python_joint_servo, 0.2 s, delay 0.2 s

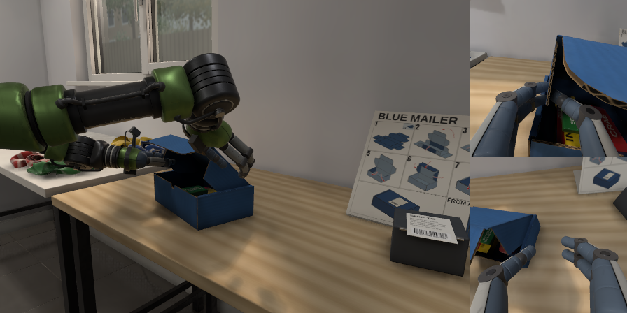R joints 16 -16 117 57 -91 47, 468 -179 168, 65 22 -73, 29 -96 -3, 40, tips 0 -29 145, 12 28 147, -12 28 147. L joints -7 -26 93 114 -33 -21, 477 141 114, 98 5 -20, 7 -100 6, 0, tips 0 7 144, 12 -7 144, -12 -8 145. Torso joints 712. Base. Camera 77 -726 330, 58 79 -21, 81 -59 1
right.servo_j([0.282, -0.288, 2.037, 1.001, -1.584, 0.824])
right.gripper.move(0.040)
right.move_thumb(0.000, -0.029, 0.145)
right.move_index(0.012, 0.028, 0.147)
right.move_middle(-0.012, 0.028, 0.147)
left.servo_j([-0.124, -0.446, 1.627, 1.986, -0.574, -0.371])
left.gripper.move(0.000)
left.move_thumb(0.000, 0.007, 0.144)
left.move_index(0.012, -0.007, 0.144)
left.move_middle(-0.012, -0.008, 0.145)
torso.move(0.712)
base.move(0.000, 0.000, 0.000)

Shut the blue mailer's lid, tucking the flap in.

right.servo_j([0.125, 0.052, 1.746, 1.047, -1.798, 0.997])
right.move_thumb(0.000, -0.028, 0.145)
right.move_middle(-0.012, 0.029, 0.147)
left.servo_j([-0.123, -0.445, 1.625, 1.992, -0.577, -0.377])
left.move_thumb(0.000, -0.015, 0.131)
left.move_index(0.012, 0.006, 0.138)
left.move_middle(-0.012, 0.007, 0.138)
